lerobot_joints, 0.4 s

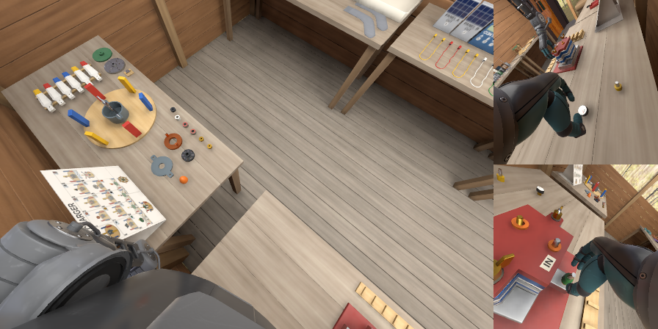R joints -7 85 -81 65 10 56 8, 61 -610 88, 0 1 -100, 30 95 1, 39, tips 15 20 124, 24 73 126, 6 74 125, -10 40 66. L joints -9 10 -116 99 -39 -69 49, -165 -141 147, 0 1 -100, -33 94 1, 18, tips 17 -24 107, 17 -70 108, 6 -43 74, -10 -40 66. Torso joints 671. Base. Camera 208 24 927, 30 15 -94, 44 -90 0
{"right_j1.pos": -7.3, "right_j2.pos": 84.7, "right_j3.pos": -81.0, "right_j4.pos": 65.2, "right_j5.pos": 10.4, "right_j6.pos": 56.1, "right_j7.pos": 8.3, "right_grip.pos": 41, "right_thumb_x.pos": 14.7, "right_thumb_y.pos": 19.6, "right_thumb_z.pos": 124.2, "right_index_x.pos": 23.6, "right_index_y.pos": 73.4, "right_index_z.pos": 125.7, "right_middle_x.pos": 6.2, "right_middle_y.pos": 74.1, "right_middle_z.pos": 125.2, "right_ring_x.pos": -9.7, "right_ring_y.pos": 40.2, "right_ring_z.pos": 65.7, "left_j1.pos": -9.2, "left_j2.pos": 9.7, "left_j3.pos": -116.4, "left_j4.pos": 99.0, "left_j5.pos": -39.3, "left_j6.pos": -69.1, "left_j7.pos": 49.3, "left_grip.pos": 19, "left_thumb_x.pos": 17.4, "left_thumb_y.pos": -23.8, "left_thumb_z.pos": 106.6, "left_index_x.pos": 17.2, "left_index_y.pos": -70.1, "left_index_z.pos": 107.9, "left_middle_x.pos": 6.0, "left_middle_y.pos": -43.4, "left_middle_z.pos": 74.1, "left_ring_x.pos": -9.7, "left_ring_y.pos": -40.3, "left_ring_z.pos": 65.7, "t1.pos": 670.8, "forward.pos": 0.0, "left.pos": 0.0, "turn_left.pos": 0.0}

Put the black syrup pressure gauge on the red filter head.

{"right_j1.pos": -9.0, "right_j2.pos": 96.9, "right_j3.pos": -81.7, "right_j4.pos": 78.1, "right_j5.pos": 14.1, "right_j6.pos": 55.7, "right_j7.pos": 6.2, "right_grip.pos": 41, "right_thumb_x.pos": 14.8, "right_thumb_y.pos": 19.7, "right_thumb_z.pos": 124.2, "right_index_x.pos": 23.6, "right_index_y.pos": 73.3, "right_index_z.pos": 125.7, "right_middle_x.pos": 6.1, "right_middle_y.pos": 74.6, "right_middle_z.pos": 125.2, "right_ring_x.pos": -9.8, "right_ring_y.pos": 40.5, "right_ring_z.pos": 65.3, "left_j1.pos": -9.2, "left_j2.pos": 9.7, "left_j3.pos": -116.5, "left_j4.pos": 99.1, "left_j5.pos": -39.3, "left_j6.pos": -69.2, "left_j7.pos": 49.2, "left_grip.pos": 19, "left_thumb_x.pos": 18.0, "left_thumb_y.pos": -24.0, "left_thumb_z.pos": 107.4, "left_index_x.pos": 17.2, "left_index_y.pos": -70.1, "left_index_z.pos": 107.8, "left_middle_x.pos": 6.1, "left_middle_y.pos": -43.4, "left_middle_z.pos": 73.6, "left_ring_x.pos": -9.8, "left_ring_y.pos": -40.1, "left_ring_z.pos": 65.6, "t1.pos": 670.7, "forward.pos": 0.0, "left.pos": 0.0, "turn_left.pos": 0.0}
